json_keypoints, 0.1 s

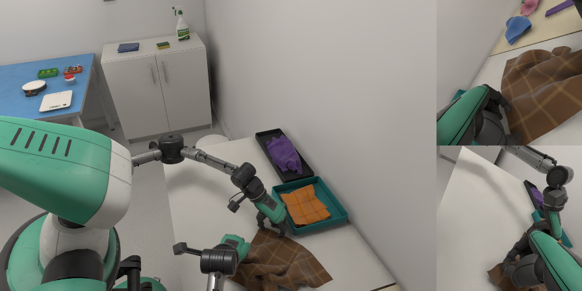R 461 -83 58, 0 0 -100, 53 85 0, 0, tips 15 44 123, 18 54 124, 7 45 63, -10 43 56, -22 41 51. L 627 2 15, 1 -1 -100, -71 70 -2, 25, tips 15 -19 124, 15 -74 125, 6 -44 74, -10 -40 66, -22 -39 60. Base. Camera 374 -477 802, 16 76 -63, 97 -24 -5
{"right": {"points": [461.5, -83.4, 178.4, 456.1, -91.8, 58.4, 466.7, -74.8, 58.4], "thumb": [15.5, 44.3, 122.6], "index": [17.8, 53.6, 124.2], "middle": [6.6, 44.8, 62.9], "ring": [-9.9, 42.7, 55.8], "little": [-21.9, 41.5, 51.0]}, "left": {"points": [625.1, 4.1, 135.4, 610.7, 18.3, 15.0, 642.9, -13.6, 15.9], "thumb": [14.8, -18.6, 124.1], "index": [15.3, -74.3, 125.2], "middle": [6.3, -43.6, 74.3], "ring": [-10.4, -40.4, 66.1], "little": [-21.5, -39.0, 59.9]}, "base": [0.0, 0.0, 0.000]}

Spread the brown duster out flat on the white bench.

{"right": {"points": [462.3, -83.1, 178.5, 456.7, -91.5, 58.5, 467.3, -74.6, 58.5], "thumb": [18.5, 65.3, 112.3], "index": [20.6, 30.6, 112.0], "middle": [6.6, 44.8, 63.0], "ring": [-10.0, 42.9, 55.5], "little": [-21.5, 41.5, 51.0]}, "left": {"points": [625.4, 4.8, 131.2, 620.2, 9.8, 11.0, 634.4, -4.2, 11.4], "thumb": [16.8, -40.8, 119.1], "index": [17.3, -53.7, 120.2], "middle": [6.3, -43.6, 71.3], "ring": [-10.4, -40.4, 63.1], "little": [-20.5, -39.0, 57.4]}, "base": [0.1, -0.2, 0.000]}
